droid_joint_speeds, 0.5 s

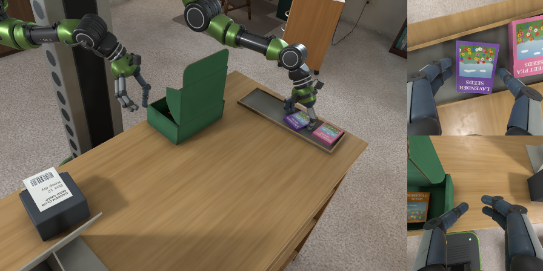R joints -28 -33 138 14 -60 97, 379 -108 132, 66 -16 -73, -1 -98 20, 23, tips 0 -21 145, 12 19 146, -12 20 146. L joints 11 27 63 12 -51 143, 699 348 25, 6 20 -98, 96 -29 0, 83, tips 0 50 145, 12 -50 146, -12 -50 146. Torso joints 693. Base. Camera 1005 -579 746, -45 57 -68, 73 68 9

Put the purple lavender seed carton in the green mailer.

[0.00, 0.00, 0.00, 0.00, 0.00, 0.00, 0.81, 0.000, 0.000, 0.000, 0.000, 0.000, 0.000, 0.000, 0.000, 0.000, 0.00, 0.00, 0.01, 0.00, -0.01, 0.00, 0.49, 0.000, -0.025, 0.000, 0.000, 0.026, 0.000, 0.000, 0.024, -0.001, 0.000, 0.000, 0.000, 0.000]
